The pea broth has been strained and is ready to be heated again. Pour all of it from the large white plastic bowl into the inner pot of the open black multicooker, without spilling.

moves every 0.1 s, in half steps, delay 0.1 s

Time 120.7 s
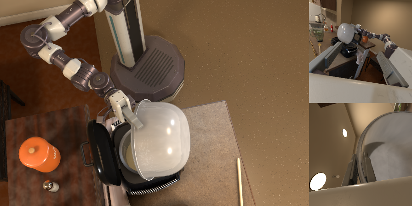C570 R481757316562484423501598480015e382763405 L544746473443507418418499557104e590788574

R527494507498492510500
R547492508499488518500
R561492512498484522500
R574492519496482526500
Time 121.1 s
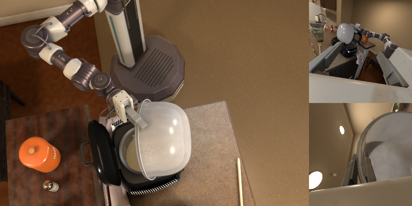C570 R488756317568490427493598480015e385763402 L544746473443507418418499557104e590788574

R579494524495478530500
R580502530493478531500
R575508535493478531500
R572512541493478531500
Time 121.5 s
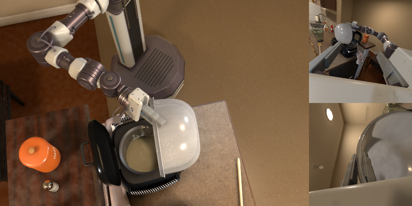C570 R503757321578504438475594475015e393764396 L544746473443507418418499557104e590788574

R568510544493478531500
R563508547491476531500
R560510551489476531500
R554512554489478531500
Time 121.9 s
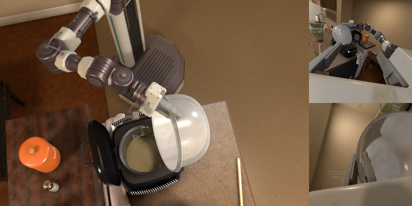C570 R516760329584520450460584465015e403766389 L544746473443507418418499557104e590788574

R551516557489478531500
R545520560489478531500
R541524558487478530500
R536530551485478530500
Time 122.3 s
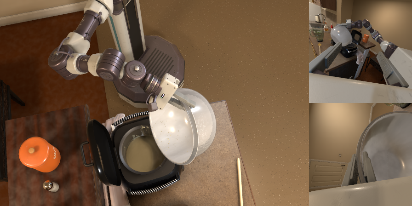C570 R526764339585535461449571452015e414766384 L544746473443507418418499557104e590788574

R533536542485476530500
R530542536485474530500e553490485
R529542531485474528500
R527546531483474528500
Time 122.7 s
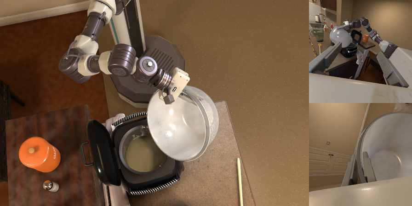C570 R533772346582549470445554437014e423765380 L544746473443507418418499557104e591788573

R525548533481474527500
R525550535481474527500
R526552537480472525500
R524554539478472523500
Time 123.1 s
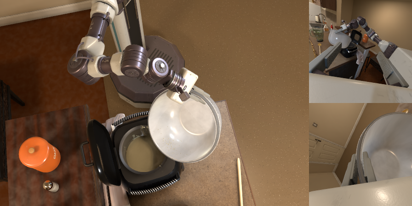C570 R538782352577560478449536422014e431765379 L544746473443507418418499557104e591788573

R522556538478472523500
R520558540476474520500
R518560540474472520500
R515564541475472518500
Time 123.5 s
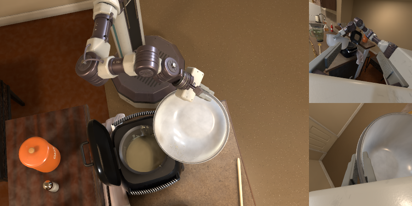C570 R543794359572568482462517409014e436767378 L544746473443507418418499557104e591788574

R516566539475470516500
R514570539475470514500
R514576539473470514500
R509584540476470512500
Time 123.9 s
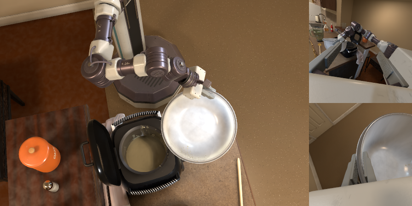C570 R546808366568572485481498402015e440771377 L544746473443507418418499557104e590788574

R509592542476468510500
R505600541478468508500e504536503
R502602539481470505500e501538504
R497600532487476504500e497534504
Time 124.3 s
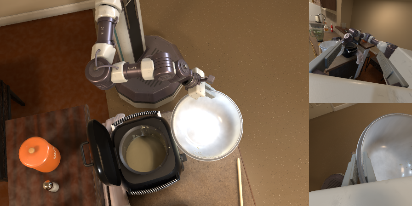C570 R548827373566574489503483402015e440778378 L544745473443507418418499557104e590788574

R494592521493486503500e499538504
R494572509496494501500
R497558506
R498538502
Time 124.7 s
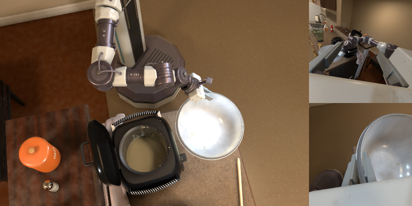C570 R548844377566575493513479403015e439784379 L544746473443507418418499557104e590788574

R497526504
R498514502
R498508502
hold
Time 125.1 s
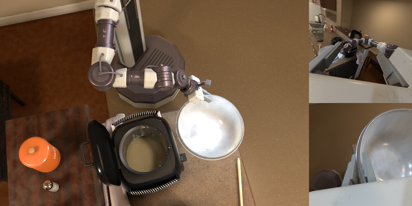C570 R548849377567574491513477403014e439786379 L544746474443507418418499557104e590788574

hold
hold
hold
hold
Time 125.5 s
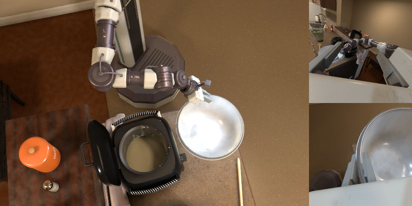C570 R548849377567574491513477403014e438786379 L544746474443507418418499557104e590788574

R500502502502500502540
R500502502502500502540
R500500502502500500540
R498498502502500500534
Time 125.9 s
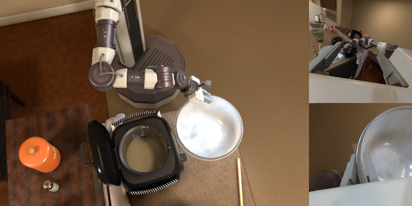C570 R548849377566574492513478403027e439786379 L544746473443507418418499557104e590788574

hold
hold
hold
hold
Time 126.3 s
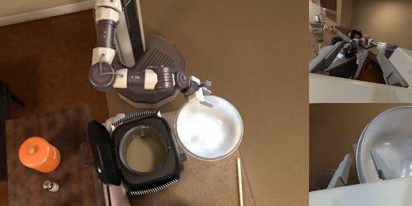C570 R548849377566574492513479403057e439786379 L544746474443507418418499557104e590788574

R495492503
R489478504
R480454509500500502500
R469430513
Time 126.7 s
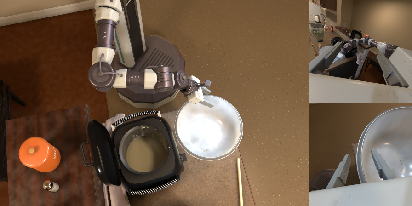C570 R547847377566575492513479403057e437784379 L544746473443507418418499557104e590788574

R463408516500500500540
R460400520500500500540
R462394520500500500540
R464392518500500500540
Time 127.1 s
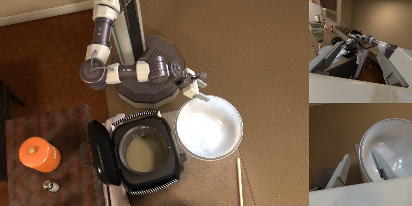C570 R540830380566575492513479403066e431776379 L544746474443507418418499557104e590788574

R469402515500498502534
R476420512
R486446510
R493472505
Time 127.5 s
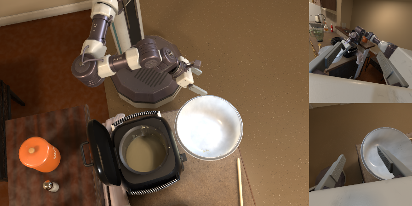C570 R534812382566575492513478403101e430770379 L544746474443507418418499557104e590788574

hold
R500498502
hold
hold
